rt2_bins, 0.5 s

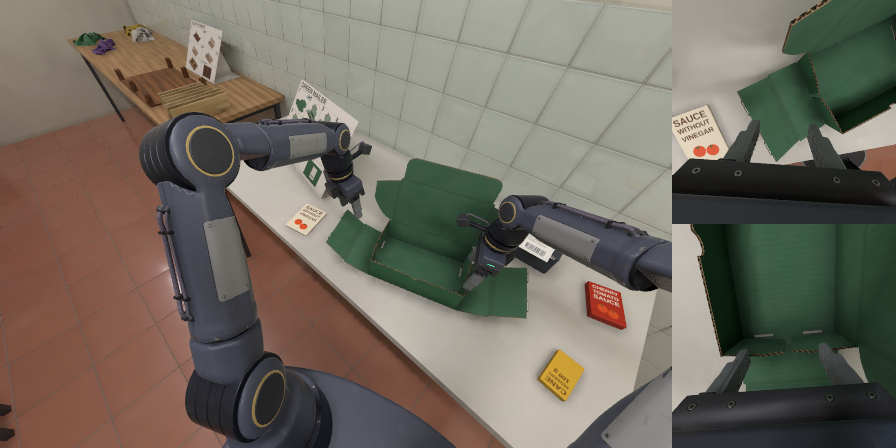R 531 -127 84, -1 9 -100, 100 -2 -2, 85. L 545 221 158, 12 -21 -97, -53 -84 11, 60. Base. Camera 42 34 683, 61 28 -74, 42 -91 0

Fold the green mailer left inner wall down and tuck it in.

0 128 128 128 128 128 128 55 144 201 93 116 136 219 117 128 128 128
